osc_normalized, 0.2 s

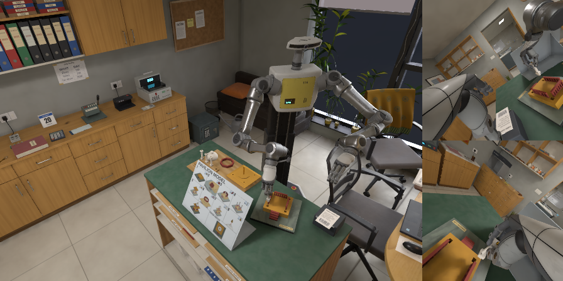R 679 -303 154, 2 -2 -100, 90 -43 3, 3, tips 18 46 131, 26 66 133, 5 65 131, -11 43 71. L 697 30 232, 28 -31 -91, -62 67 -42, 104, tips 9 10 133, 25 -112 135, 6 -113 135, -11 -113 131. Base. Camera 1665 -641 1183, -83 3 -56, 7 100 -5

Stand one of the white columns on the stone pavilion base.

[0.001, 0.002, -0.037, 0.000, 0.000, 0.000, 1.00, 0.000, 0.000, 0.000, 0.000, 0.000, 0.000, 0.000, 0.000, 0.000, 0.000, 0.000, 0.000, 0.000, 0.000, 0.000, 0.000, 0.000, 0.000, -1.00, 0.000, 0.000, 0.000, 0.000, 0.000, 0.000, 0.000, 0.000, 0.000, 0.000, 0.000, 0.000, 0.000, 0.000, 0.000]
